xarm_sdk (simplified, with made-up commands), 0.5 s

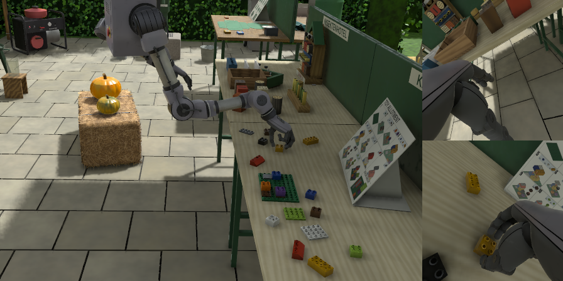R 562 -360 28, 0 0 -100, 91 -41 0, 39, tips 15 20 124, 23 74 126, 5 73 125, -11 40 66, -27 38 59. L 344 484 25, 0 0 -100, -100 0 0, 96, tips 15 12 123, 26 -105 124, 5 -106 125, -16 -106 122, -40 -102 103. Base. Camera -286 -1948 819, 30 87 -40, 95 -31 4
right.set_servo_cartesian([562.1, -360.1, 28.4, -179.8, 0.1, 66.0])
right.set_gripper_position(343)
right.move_thumb(14.9, 19.9, 124.1)
right.move_index(22.9, 73.7, 125.6)
right.move_middle(5.0, 73.5, 125.0)
right.move_ring(-11.3, 40.0, 65.8)
right.move_little(-27.1, 37.8, 59.3)
left.set_servo_cartesian([343.8, 483.6, 25.4, -180.0, 0.0, -90.0])
left.set_gripper_position(850)
left.move_thumb(15.0, 12.0, 123.1)
left.move_index(25.9, -105.4, 124.4)
left.move_middle(5.0, -106.2, 125.3)
left.move_ring(-16.1, -106.3, 121.7)
left.move_little(-39.7, -102.0, 103.2)
base.move(0.0, 0.0, 0.0)

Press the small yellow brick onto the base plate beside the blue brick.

right.set_servo_cartesian([562.0, -359.8, 21.2, -179.9, 0.1, 66.0])
right.set_gripper_position(217)
right.move_thumb(15.0, 24.4, 124.1)
right.move_index(21.6, 64.3, 124.6)
right.move_middle(5.0, 66.0, 125.0)
right.move_ring(-11.6, 40.7, 65.0)
left.set_servo_cartesian([343.7, 483.9, 25.3, -180.0, 0.0, -90.0])
